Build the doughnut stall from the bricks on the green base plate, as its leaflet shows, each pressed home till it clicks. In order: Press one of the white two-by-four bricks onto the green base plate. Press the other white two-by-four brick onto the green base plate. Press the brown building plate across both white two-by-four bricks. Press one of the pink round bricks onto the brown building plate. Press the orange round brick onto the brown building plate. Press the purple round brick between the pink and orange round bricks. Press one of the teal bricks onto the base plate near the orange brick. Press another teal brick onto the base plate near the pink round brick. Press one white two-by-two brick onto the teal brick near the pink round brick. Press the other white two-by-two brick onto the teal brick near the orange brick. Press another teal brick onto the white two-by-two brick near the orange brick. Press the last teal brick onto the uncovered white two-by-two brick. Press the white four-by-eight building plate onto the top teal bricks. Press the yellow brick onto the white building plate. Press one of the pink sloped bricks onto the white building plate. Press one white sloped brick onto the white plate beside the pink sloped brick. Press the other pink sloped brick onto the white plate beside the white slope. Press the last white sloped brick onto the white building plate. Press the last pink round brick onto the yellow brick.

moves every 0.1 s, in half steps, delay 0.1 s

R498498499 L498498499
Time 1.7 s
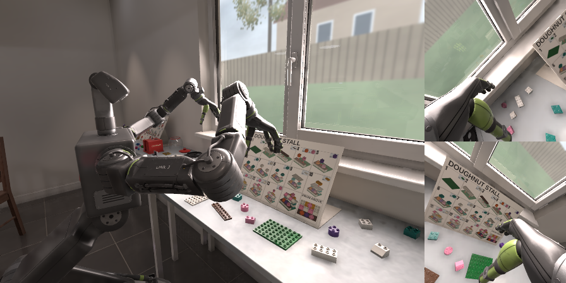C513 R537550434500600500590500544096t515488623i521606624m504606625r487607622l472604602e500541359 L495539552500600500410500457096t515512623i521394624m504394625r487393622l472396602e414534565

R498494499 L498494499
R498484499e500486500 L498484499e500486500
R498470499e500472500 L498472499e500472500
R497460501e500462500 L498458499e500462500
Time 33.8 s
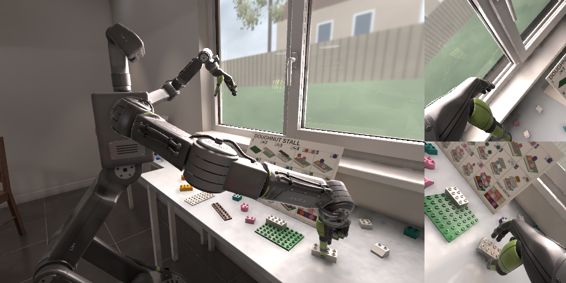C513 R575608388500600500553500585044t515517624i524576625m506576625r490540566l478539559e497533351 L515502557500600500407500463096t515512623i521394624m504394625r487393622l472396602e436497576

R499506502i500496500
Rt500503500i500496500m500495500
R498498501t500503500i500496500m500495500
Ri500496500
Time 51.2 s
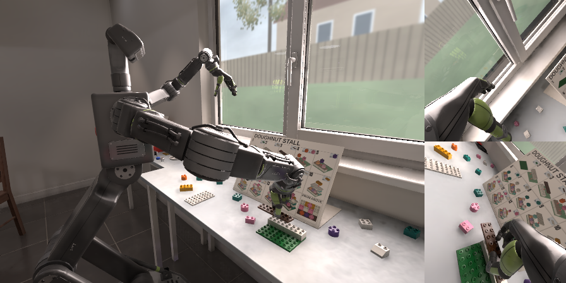C513 R554602419500600500510500599015t517526607i517567608m506545564r490542557l478541552e499528352 L515502557500600500407500463096t515512623i521394624m504394625r487393622l472396602e436497576

R518522486498496499500
R505512495t501513495m500500499r499501499l500501499
hold
hold
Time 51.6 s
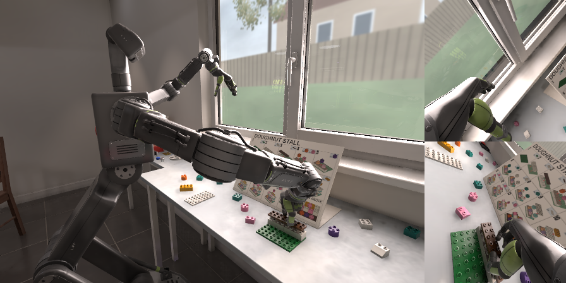C513 R558606416500600500507500600015t517526607i517567608m506545564r490543557l478541552e501530355 L516502557500600500407500463096t515512623i521394624m504394625r487393622l472396602e436497576

hold
R498498499
hold
hold
hold
hold
hold
R498496501
hold
R498496501
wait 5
R498502499502500501500
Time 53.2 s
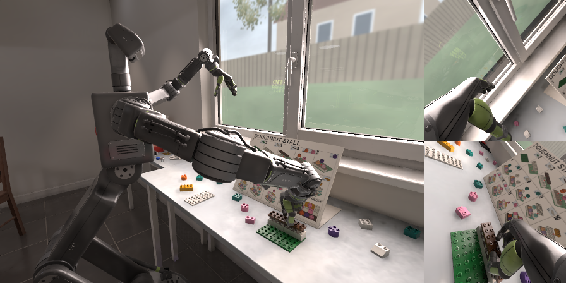C513 R558606417500600500507500600015t517526607i517567608m506545563r490543556l478542551e501530355 L515502557500600500407500463096t515512623i521394624m504394625r487393622l472396602e436497576

R498508499
R498510501
R498508501
R499504504
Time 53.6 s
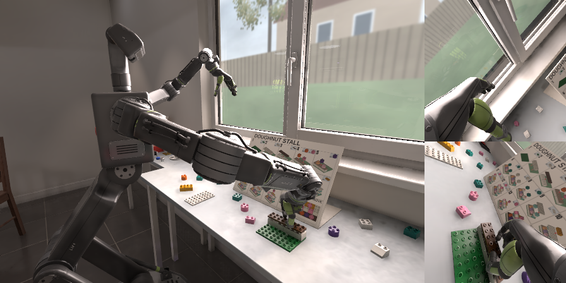C513 R558608416499600501507500600015t517526607i517567608m506545563r490543556l478542551e501531355 L515502557500600500407500463096t515512623i521394624m504394625r487393622l472396602e436497576

R498502506
R495502503
R492500498
R494500492
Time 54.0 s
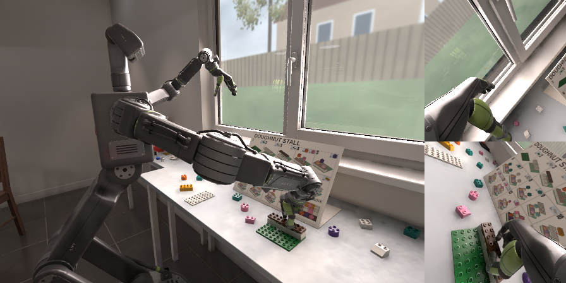C513 R558608417500600501508499600015t517526607i517567608m506545563r490543556l478542551e501531355 L515502557500600500407500463096t515512623i521394624m504394625r487393622l472396602e436497576

R500500492
R505500495
R506502502
R499512502496498501500
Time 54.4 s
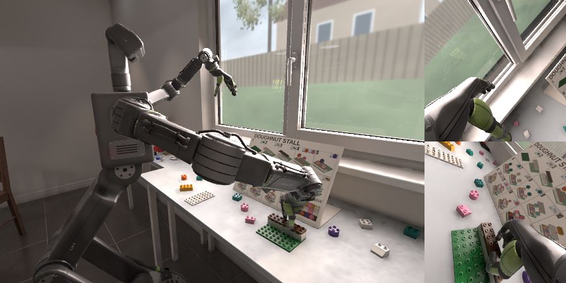C513 R558608416500600501507499600015t517526607i517567608m506545563r490543556l478542551e501531356 L515502557500600500407500463096t515512623i521394624m504394625r487393622l472396602e436497576

R494522500489498503500
R492530498486500505500
R491538495486500505500
R491540494488498505500
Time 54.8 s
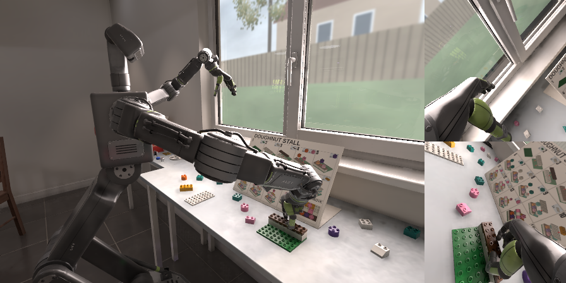C513 R559609416499600495508505600016t518525606i517568605m506545563r490543556l478542551e503531358 L515502557500600500407500463096t515512623i521394624m504394625r487393622l472396602e436497576

R490542491
R490540491503498503500
R489540489512500501500
R489538489510500503500
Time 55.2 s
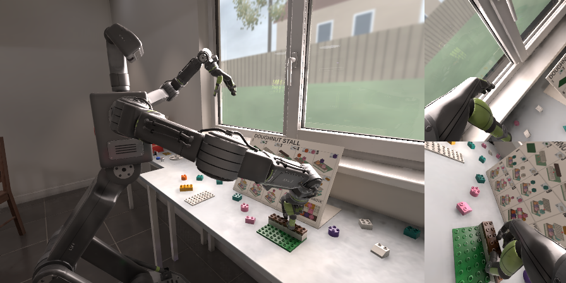C513 R559610416498600494507506600016t518525605i517568605m506545563r490543556l478542551e503532358 L515502557500600500407500463096t515512623i521394624m504394625r487393622l472396602e436497576

R490538491
R491538493489498503500
R491538495478498504500
hold
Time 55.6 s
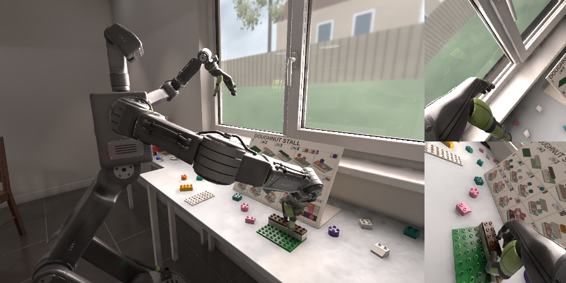C513 R559610416499600495508505600016t518525605i518568605m506545563r490543556l478542551e503532358 L514502557500600500407500463096t515512623i521394624m504394625r487393622l472396602e436497576

hold
R490536491495498503500
hold
hold
R490540491497498503500
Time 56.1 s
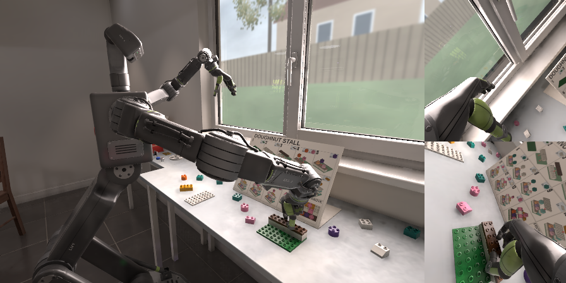C513 R559610416498600492508508599016t518525605i518568604m506545563r490543556l478542551e503532359 L515502557500600500407500463096t515512623i521394624m504394625r487393622l472396602e436497576

R489544489499498504500
R489544487505498504500
R489544487508498502500
R489542487506498502500
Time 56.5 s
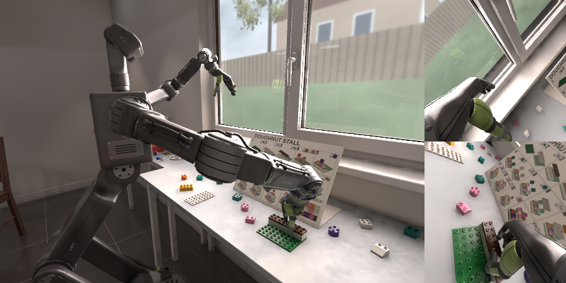C513 R559610416498600496508504600016t518525605i518568605m506545563r490543556l478542551e503533358 L514502557501600500407500463096t515512623i521394624m504394625r487393622l472396602e436497576

R491542489499498504500
R490542491486498505500e514502516
R489542493476496506500
R489542493480496505500
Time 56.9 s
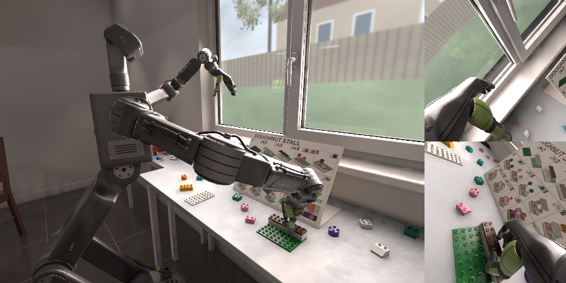C513 R559610416498600497508504600016t518525605i518568604m506545563r490543556l478542551e503532358 L514502557501600500407500463096t515512623i521394624m504394625r487393622l472396602e436497576

Ri501489500
R489542489503498503500
R488542484514498502500
R489542487510498501500
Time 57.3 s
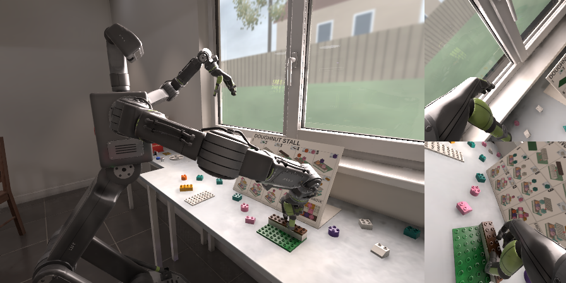C513 R559610416498600495508505600016t518525605i518568604m506545563r490543556l478542551e503532358 L515502557500600500407500463096t515512623i521394624m504394625r487393622l472396602e436497576

R489542489499498502500
R490542491491498504500
R489542493484498506500
R490542491486498505500
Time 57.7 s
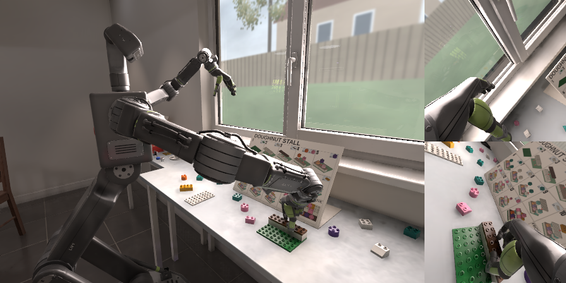C513 R559610416498600497508503600016t518525605i518568604m506545563r490543556l478542551e503532358 L514502557501600499407500463096t515512623i521394624m504394625r487393622l472396602e436497576

hold
hold
R493520494502498499500t500510498i501491500
R497502497511500497500t500503499i500497500
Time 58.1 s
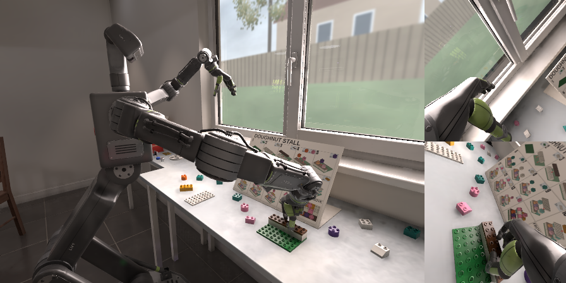C513 R559610416498600495508505600016t518525605i518568604m506545563r490543556l478542551e503532357 L515502557500600500407500463096t515512623i521394624m504394625r487393622l472396602e436497576

R496498499509500496500t500499500i500500499
R498494499
R496478501
R496456501
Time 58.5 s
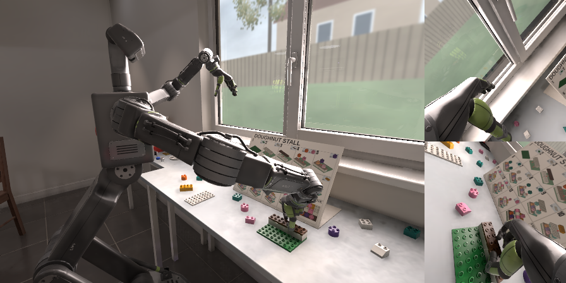C513 R559609416500600500508500600017t518525606i518568604m506545563r490543556l478542551e501531355 L516502557500600500407500463096t515512623i521394624m504394625r487393622l472396602e436497576

R498442501t500499500i500501501m500499505r500500503l500500502
R498438499t499499500i499502502m500498507r500498506l501498505
R498452499i499502503m500498508r500499504l501496505
R498470501i499502502m500500506r500498505l501498505
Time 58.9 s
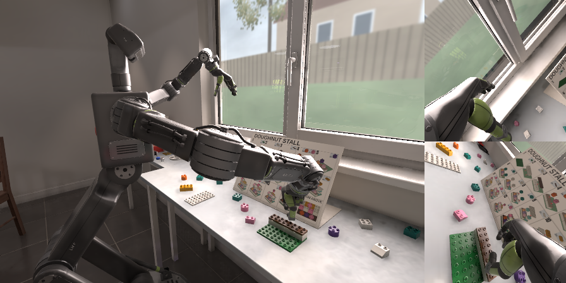C513 R559598416500600500508500600018t517524606i517569606m506543568r490542560l478541554e499527352 L515502557500600500407500463096t515512623i521394624m504394625r487393622l472396602e436497576

R499486502m500501504r500498503l500500503
Rt500499501m500501503r500498503l500500503
R498498501r500500502
Rr500500502
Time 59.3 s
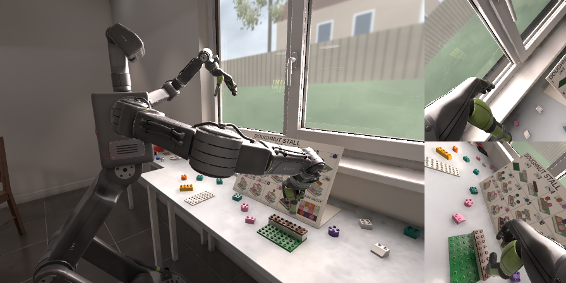C513 R559595416500600500508500600020t517523606i517571607m506544574r490540565l478539559e499527352 L516502557500600500407500463096t515512623i521394624m504394625r487393622l472396602e436497576

Ri500500501
Rt500498504i500504506m500500504
Rt501490513i501515515m499505523
Rt500477517i502526516m498528544l501500500
Rt499470512i506526510m499551544
